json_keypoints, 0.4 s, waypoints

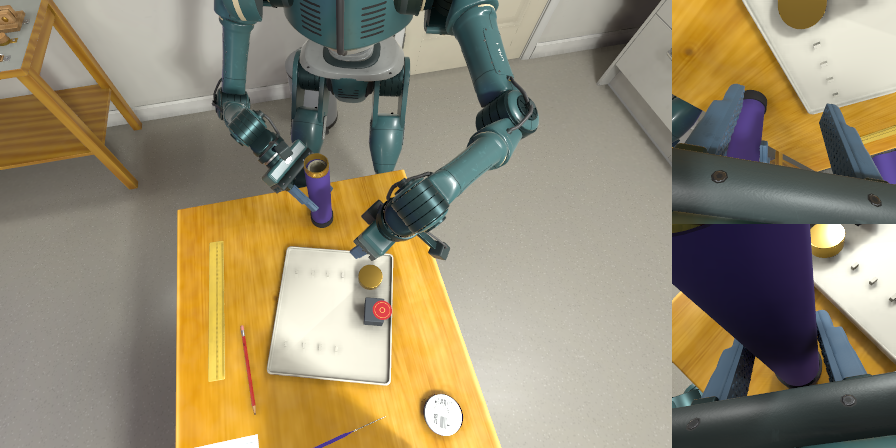R 430 -15 103, 34 73 -60, 90 -43 0, 48. L 547 103 156, -14 -29 -94, 81 -58 6, 63. Base. Camera 832 91 778, -45 -8 -89, -13 99 -2
{"right": {"points": [388.5, -101.9, 174.7, 398.8, 0.0, 103.4, 460.3, -29.2, 103.1]}, "left": {"points": [563.7, 138.0, 269.5, 580.4, 78.5, 158.6, 512.7, 126.8, 153.7]}, "base": [0.0, 0.0, 0.000]}

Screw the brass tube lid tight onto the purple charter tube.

{"right": {"points": [388.4, -102.0, 174.9, 402.9, -2.2, 103.7, 456.1, -27.3, 103.5]}, "left": {"points": [570.1, 121.2, 181.8, 601.6, 92.3, 62.1, 537.5, 145.5, 61.4]}, "base": [0.0, -0.1, 0.000]}
